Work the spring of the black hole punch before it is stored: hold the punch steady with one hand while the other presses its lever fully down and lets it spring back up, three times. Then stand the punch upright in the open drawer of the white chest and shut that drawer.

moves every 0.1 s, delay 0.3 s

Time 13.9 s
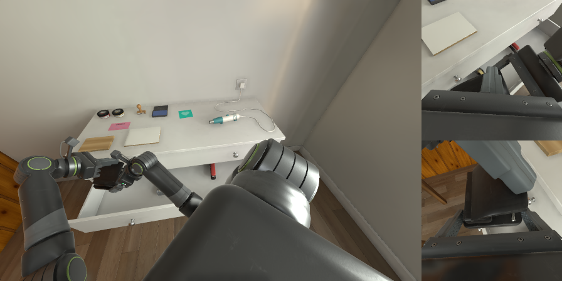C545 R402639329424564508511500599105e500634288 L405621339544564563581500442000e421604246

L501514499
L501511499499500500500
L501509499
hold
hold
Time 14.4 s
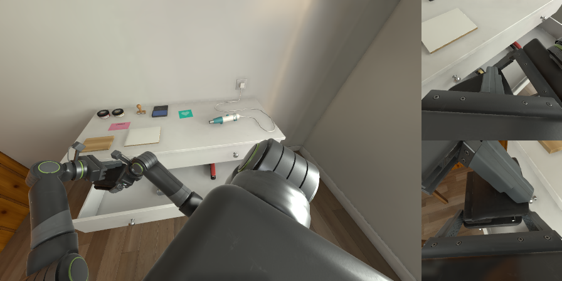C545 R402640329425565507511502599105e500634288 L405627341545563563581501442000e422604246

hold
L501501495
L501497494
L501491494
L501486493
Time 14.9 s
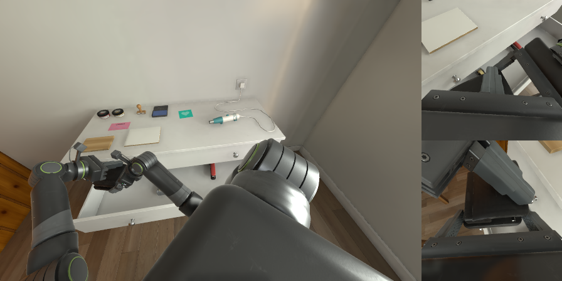C545 R402639329424565507511502599105e500634288 L405627341545563563581501442000e422604246

L501484494
L501485496
R502499498 L501489498
L501495499
L501504499
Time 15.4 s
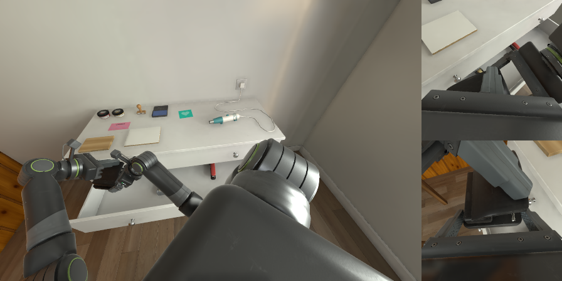C545 R402638329424564508511500599105e499634288 L405621339545564563581500442000e421604246

L501511500
L501515501
L501515502
L501515501
L501513500
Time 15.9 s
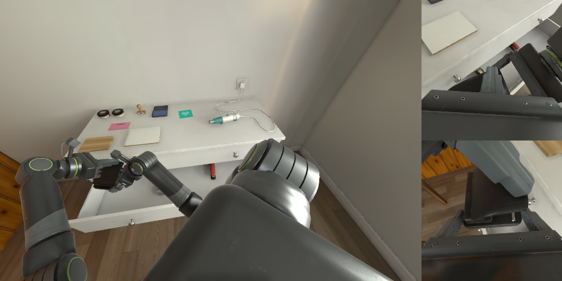C545 R402639329424565508511500599105e500634288 L405622339545564562581500442000e421604246

L501511499
L502509498
L502507498
hold
hold
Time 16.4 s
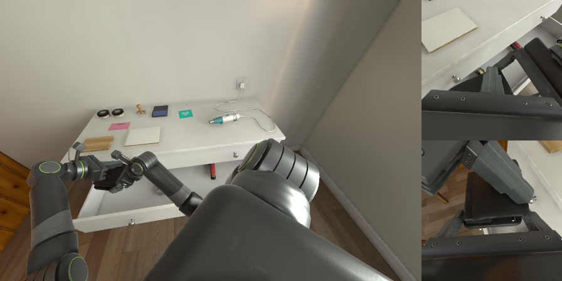C545 R402640329424565507511502599105e500634288 L405627341545563563581501442000e422604246

hold
L501501496
L500497494
L500491493
L501486493
L501484495
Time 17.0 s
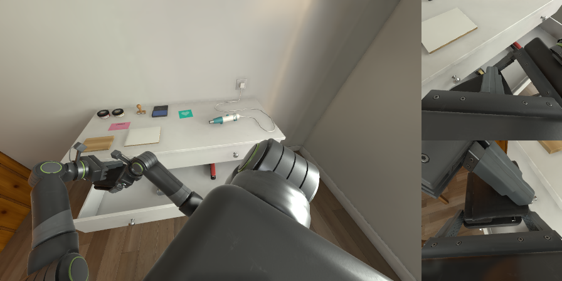C545 R402639329424565507511501599105e500634288 L405626341545563563581501442000e422604246

L501485496
L501490498
hold
L501504499
L501511500
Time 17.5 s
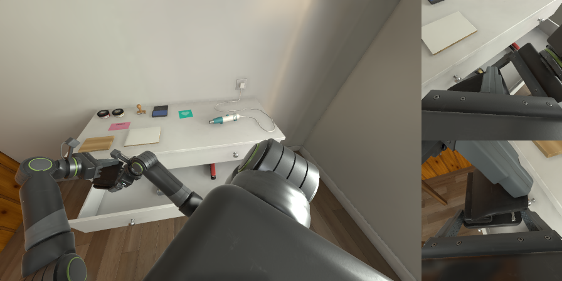C545 R402638329424564509511500599105e500634288 L405619339545564562581500442000e421603246

L502514501
L502515501
L501515501
L501514500
L501511499
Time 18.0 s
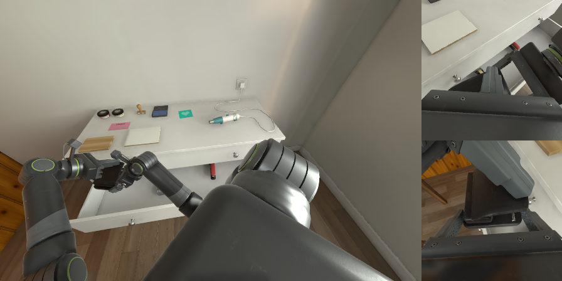C545 R402639329424565508511501599105e500634288 L405623340545564563581500442000e422604246

L502509498
hold
hold
hold
L501502496
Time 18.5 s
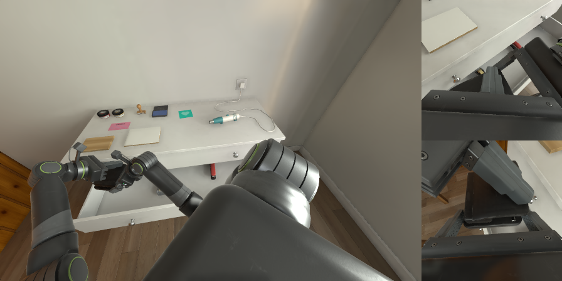C545 R402640329424565507511502599105e500634288 L405627341545563563581501442000e422604246

L501498495
L500492494
L500487493
L500481494
R502498498 L500476494499498500500
R507503500 L496473492500494500500
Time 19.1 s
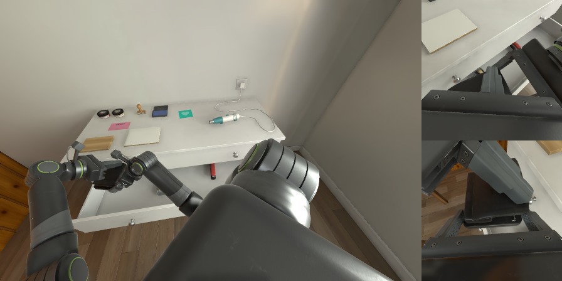C545 R402639329424565508511501599105e500634288 L405624340545564563581500442000e421604245

R512509504 L492473489500490500500
R520515509500499501500 L489474486500486500500
R529522513500498500500 L486476483500483500500
R535526516500497500500 L486477482500482500500
R538529518 L486479484501483500500
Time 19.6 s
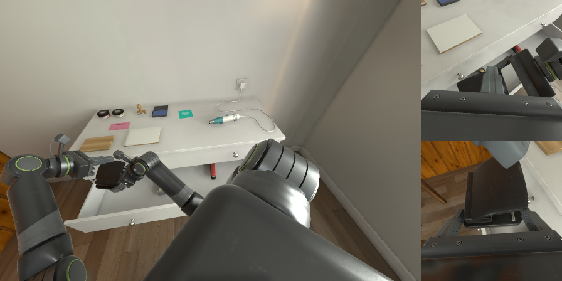C545 R405641331423564508511500599105e505636290 L402611336537564567588500452000e422606244

R540530519500498501500 L489484487501487500500
R540530519500497501500 L493490491500492500500
R539530519500498500500 L497494495500496500500
R539530519500498500500
R539529518500498500500
